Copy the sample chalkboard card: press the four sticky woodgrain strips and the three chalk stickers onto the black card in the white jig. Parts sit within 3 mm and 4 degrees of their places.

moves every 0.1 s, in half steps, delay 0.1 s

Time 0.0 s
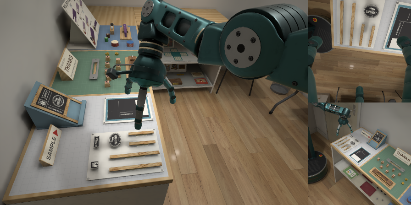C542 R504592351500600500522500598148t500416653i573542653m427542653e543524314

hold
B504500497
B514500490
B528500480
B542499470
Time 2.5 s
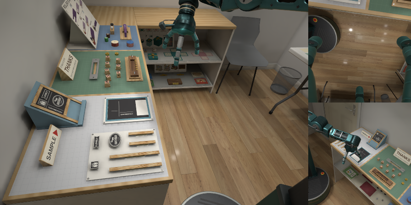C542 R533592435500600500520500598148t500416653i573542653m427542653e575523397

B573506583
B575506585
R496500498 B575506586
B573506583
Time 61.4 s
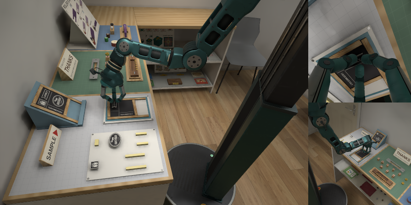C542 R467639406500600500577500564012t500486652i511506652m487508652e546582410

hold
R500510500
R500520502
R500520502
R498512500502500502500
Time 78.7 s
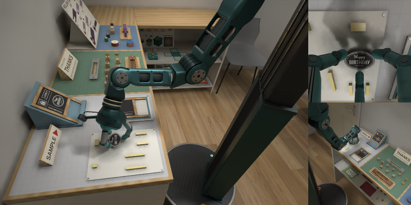C542 R476642355500600500535500594054t500465652i531518652m470517652e544586394

hold
R500500500t500505500i496497500m505497500
Rt500510500i491495500m510494500
Rt500511500i490494500m510494500
Rt500501500i498499499m502499499
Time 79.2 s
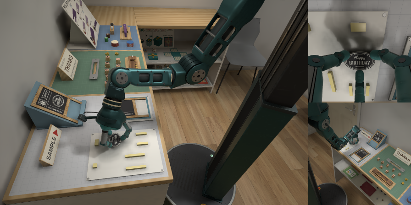C542 R475642355500600500535500594043t500471652i526515653m474515653e544586394

Rt500503499i495497498m507496497
Rm505497498
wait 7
R500500500
R500494502
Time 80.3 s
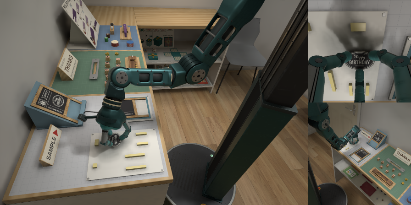C542 R475642355500600500535500594038t500474652i525514652m476514652e544586394

R501484506
R502474520
R503472541
R507474563
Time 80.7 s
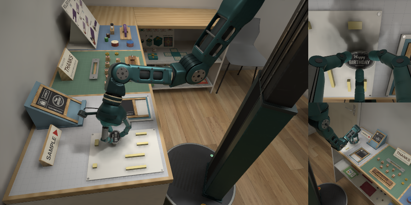C542 R476638357500600500535500594038t500474652i525514652m476514653e544586394

R508480584
R508488598
R508494602
R508502604
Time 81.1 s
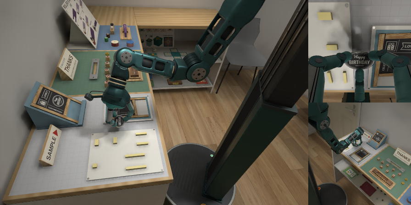C542 R477634375500600499535501594038t500474652i525514652m476514653e547588401

R508508602
R509514594
R507518579
R505520559
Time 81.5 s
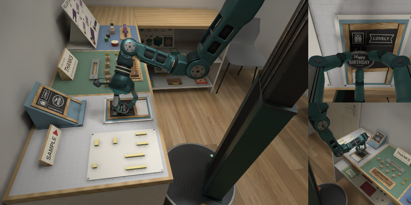C542 R479636395500600499535501594038t500474652i525514652m476514653e550590407

R503520543
R503518527
R500514514
R502510504
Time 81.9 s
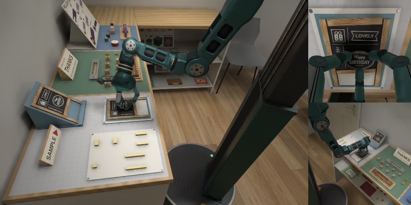C542 R480640403500600500535500594038t500474652i525514652m476514653e551590410

hold
hold
hold
R500504502
R500508502
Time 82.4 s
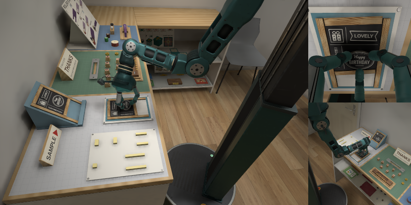C542 R480641403500600500535500594038t500474652i525514652m476514653e551590410

R500510502
R500510500
hold
R500502500
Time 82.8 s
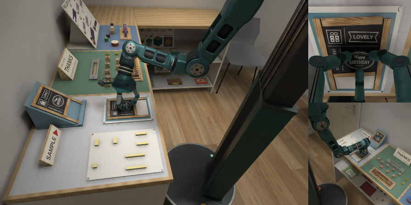C542 R480643403500600500535500594038t500474652i525514652m476514653e551590410

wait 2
Rt500501500
Rt500499500i499499499m501499499
Rt500495500i502501500m497501500
Rt500494500i503502500m496502500
hold
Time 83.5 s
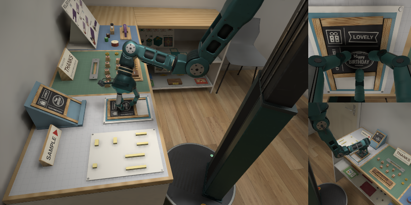C542 R480643403500600500535500594041t500471652i525514652m476514652e551590410

hold
hold
R500498500
R500496500
R500492500
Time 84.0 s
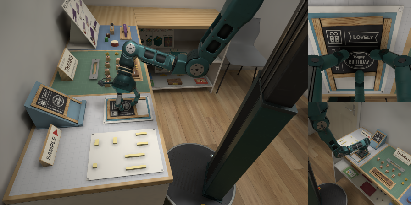C542 R480643403500600500535500594047t500468652i528516652m473516653e551590410

R496488500500500502500
R490488499500500504500
R482492496499500508500
R474498495499500512500
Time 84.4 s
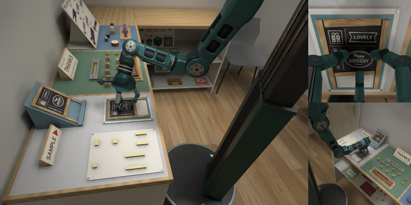C542 R479641403499600500535501594047t500468652i528516652m472516653e551590410

R474502495499500512500
R480502496499500508500
R490506497
R496512500
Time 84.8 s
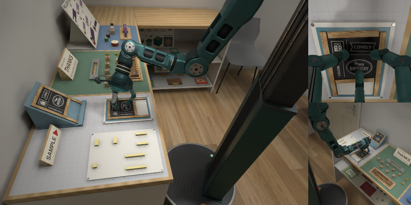C542 R474641402492600499535504594047t500468652i528516652m472516653e550590410

R500514500
R500514500
R500516500
hold
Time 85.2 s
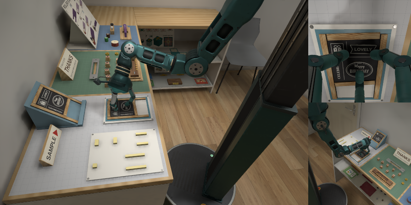C542 R474642402492600499535504594047t500468652i528516652m473516651e550589410

hold
Rm498501502
hold
R498506500m498501503
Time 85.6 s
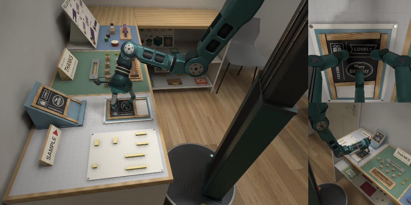C542 R474643402492600499535504594047t500468652i528516652m473516651e549589410

R498496500
R502488498m498501503
R509482495500500502500
R522480487500500504500m500500499
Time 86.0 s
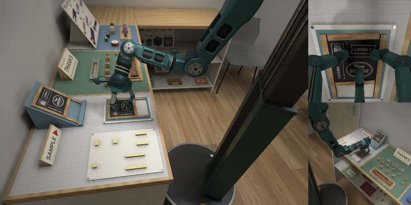C542 R474642402492600499535504594048t500468652i528516652m471517654e550590410

R537482476m501499498
R550488468500500504500
R552496466
R546504469500500502500
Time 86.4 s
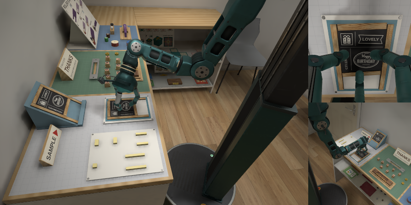C542 R480638398489599499535505594048t500468652i528516652m472516652e557592408

R535510476498500502500
R524512485
R513512493
R504510498
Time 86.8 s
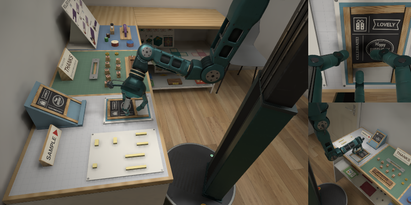C542 R488639392488599498535506594048t500468652i528516652m472516652e566594407

R502512500
R500510500
R500508500
R500504500
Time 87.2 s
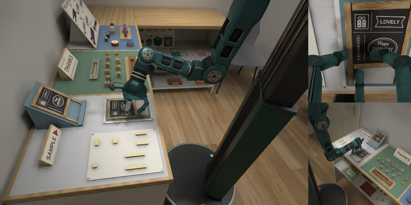C542 R489642392488599498535506594048t500468652i528516652m472516652e567594407

hold
hold
hold
R496500500
R494502499
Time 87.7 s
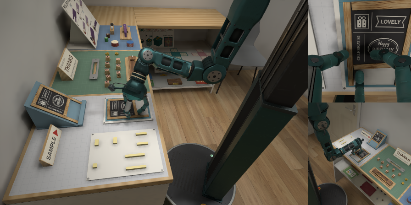C542 R489642392488599498535506594048t500468652i528516652m472516652e567594407

R492500499
R494500499
R494500499
R496500498
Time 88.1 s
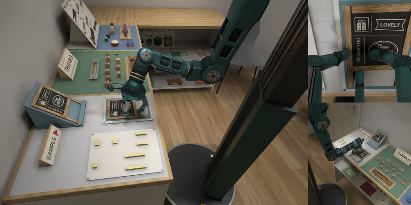C542 R487642392488599498535506594048t500468652i528516652m472516652e566594407

hold
hold
hold
hold
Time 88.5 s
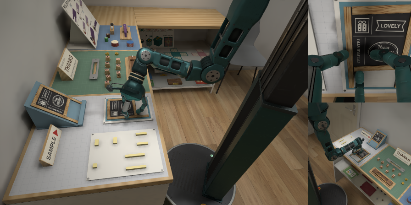C542 R487642392488599498535506594048t500468652i528516652m472516652e565594407

Rm501499500
hold
R502500502m501499500
R504496502m501499500
R504488500
R504484500500502500500
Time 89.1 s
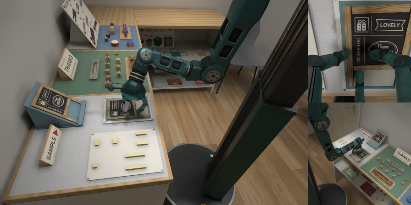C542 R487642392488599498535506594047t500468652i528516652m473516652e566594407

R502486504500506500500
R503488508502512498500
R503490512502518496500
R504492517501524494500
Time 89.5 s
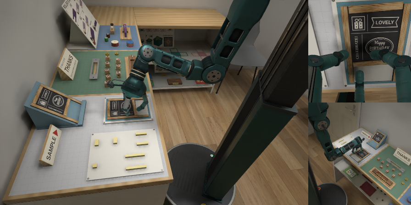C542 R488639393489599499540505591047t500468652i528516652m473516652e566594407

R505494523501532494500
R507494525501536492500
R507496525501536492500
R505498525501536492500
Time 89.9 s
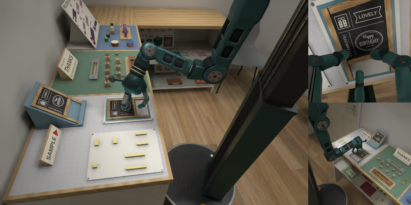C542 R489638398494600502560502580047t500468652i528516652m473516652e568594407

R507498525503538492500
R507498525503538492500
R507500523503536494500
R505502525501536494500
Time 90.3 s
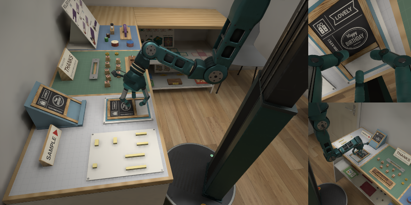C542 R491637403500600503579498562047t500468652i528516652m473516652e569594407

R505502525501536492500
R505502525503536492500
R507504525503536492500
R505506523501534494500
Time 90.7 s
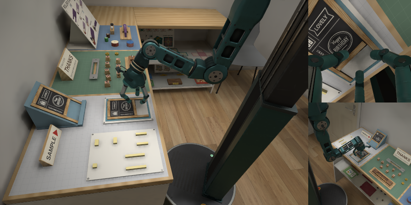C542 R492638408506600504591493540047t500468652i528516652m473516652e569594407

R506506521501530494500
R504506517503522494500
R503506512502516496500
R501506508500512498500
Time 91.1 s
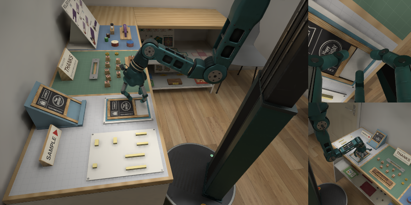C542 R493639412511599503597489521047t500468652i528516652m473516652e568594407

R502506504500508498500
R502508502
R500510500
R500510500
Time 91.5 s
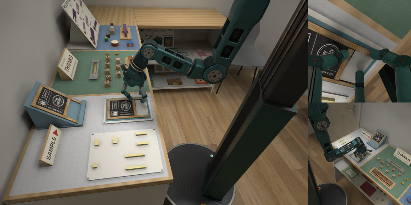C542 R493641413512599502598488517047t500468652i528516652m473516652e568594407

R500510500
hold
hold
hold
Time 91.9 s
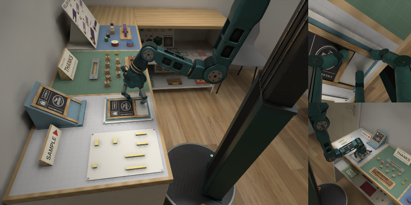C542 R493642413512599502598488517047t500468652i528516652m473516652e568594407

R504500500
R506500501
R508500501
R506500501
R506500501
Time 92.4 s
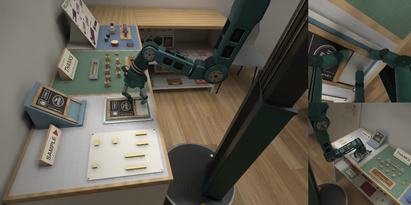C542 R494642413512599502598488517047t500468652i528516652m473516652e569594407

hold
hold
Rt500501500
R502500500
hold
Rt500502500
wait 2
R502502500
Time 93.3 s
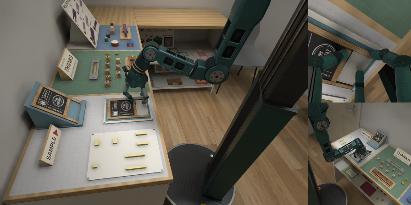C542 R495642413512599502598488517048t500467653i528516652m473516652e570594407

R504502500t500503500
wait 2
R504502500
Rt500504499
hold
